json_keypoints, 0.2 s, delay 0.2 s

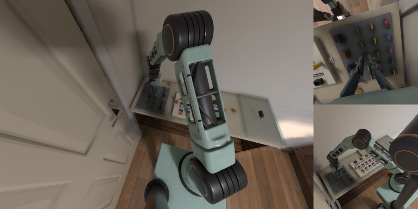R 472 318 63, 0 0 -100, -3 100 0, 14. Base. Camera -13 155 702, 52 15 -84, 28 -96 0
{"arm": {"points": [472.1, 317.3, 183.4, 472.2, 300.5, 63.4, 471.3, 334.8, 63.5]}, "base": [0.0, 0.0, 0.000]}

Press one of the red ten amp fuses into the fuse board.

{"arm": {"points": [472.2, 316.0, 166.0, 472.4, 299.1, 45.9, 471.4, 333.4, 46.0]}, "base": [-0.1, -0.1, 0.000]}
